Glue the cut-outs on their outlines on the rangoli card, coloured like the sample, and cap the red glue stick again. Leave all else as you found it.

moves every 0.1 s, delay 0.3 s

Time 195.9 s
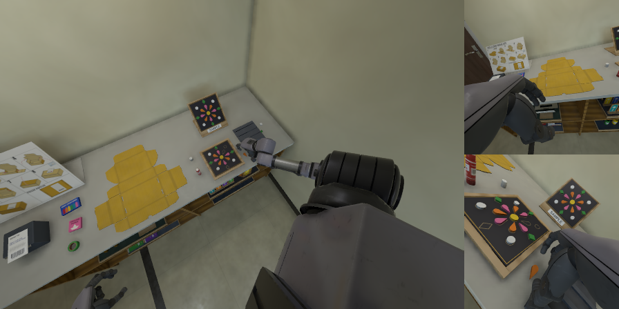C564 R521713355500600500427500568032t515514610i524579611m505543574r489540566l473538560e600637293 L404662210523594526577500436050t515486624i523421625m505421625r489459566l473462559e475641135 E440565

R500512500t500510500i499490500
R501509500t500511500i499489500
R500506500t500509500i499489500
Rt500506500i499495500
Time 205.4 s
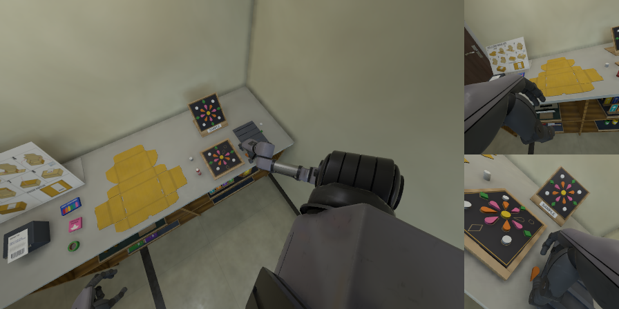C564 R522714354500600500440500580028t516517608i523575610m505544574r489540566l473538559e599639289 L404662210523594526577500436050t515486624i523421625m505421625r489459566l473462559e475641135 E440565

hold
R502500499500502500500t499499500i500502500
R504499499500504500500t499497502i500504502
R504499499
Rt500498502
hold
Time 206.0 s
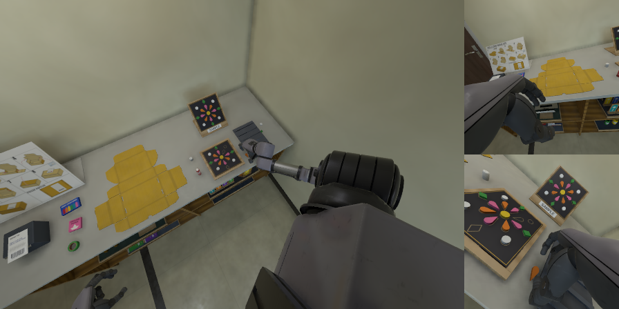C564 R523714354500600500442500582029t515516609i524577610m505544574r489540566l473538559e599639288 L404662210523594526577500436050t515486624i523421625m505421625r489459566l473462559e475641135 E440565

hold
hold
R500506500t501503498i500497498
R500512500t500507498i499493498
R500514499t500510498i499490498
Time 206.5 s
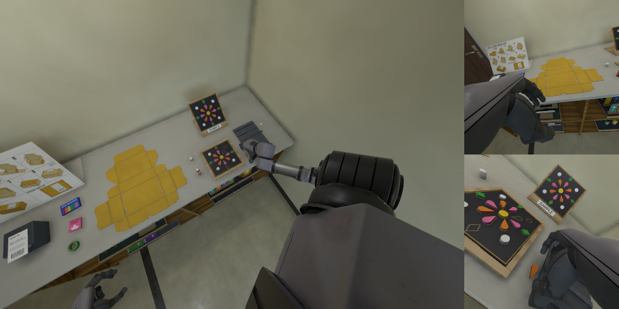C564 R524713354500600500443500582032t515514611i524579612m505544574r489540566l473538559e600638288 L404662210523594526577500436050t515486624i523421625m505421625r489459566l473462559e475641135 E440565

R500512500t500510499i499489499
R500509500t500510500i499489500
R500506500t500508500i499495500
Ri500495500
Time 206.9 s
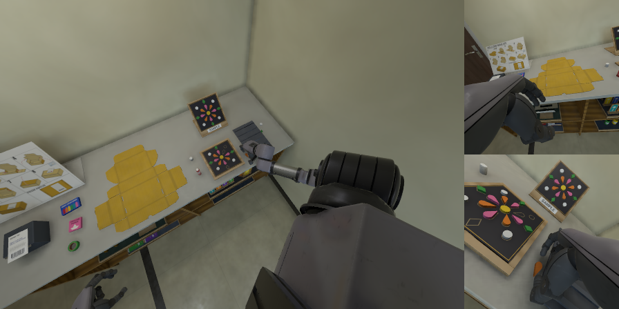C564 R524718354500600500443500582018t515523609i523569609m505544574r489540566l473538559e597640287 L404662210523594526577500436050t515486624i523421625m505421625r489459566l473462559e475641135 E440565

Rt500503501i500500499
Rt500492500i500498499
Rt500496500i499494498m500500498r500500498l500500498
Rt500500499i499491497m500500497r500500497
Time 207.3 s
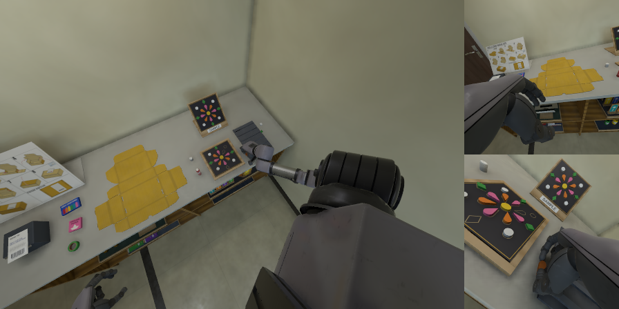C564 R523720354500600500443500582006t516532607i522562609m505544574r489540566l473538559e596641286 L404662210523594526577500436050t515486624i523421625m505421625r489459566l473462559e475641135 E440565

Rm500500497l500500497
Rt501504500i500496499m500500497r500500497
Rt500504500i500499500m500500497r500500497l500500498
Rt500501501i501506503m500500503r500500503l500500503
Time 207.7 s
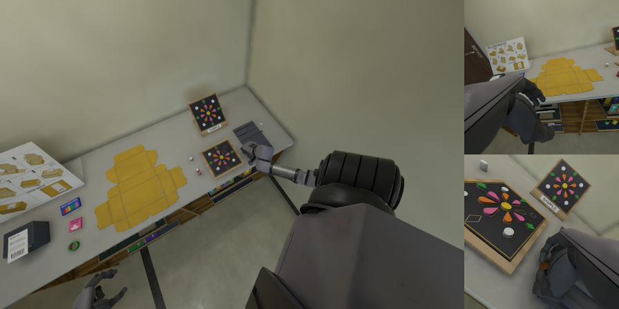C564 R524720354500600500443500582003t516531606i522555607m505544572r489540564l473538557e596641286 L405662210523594526577499436050t515486624i523421625m505421625r489459566l473462559e475641135 E440565

Rt499500502
Rt499499503
Rt499497503i500503501
Rt499493503i500506501
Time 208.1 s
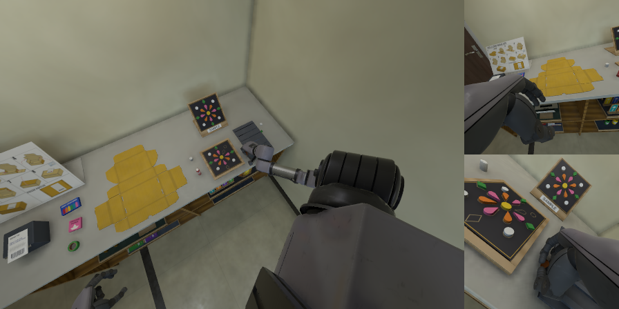C564 R523720354500600500443500582002t516534606i522558609m505543573r489540565l473538558e596641286 L404662210523594526577500436050t515486624i523421625m505421625r489459566l473462559e475641135 E440565

Rt499487502i501509500
Rt499482502i501510500
R501501499t500480502i501511500
Rt501491499
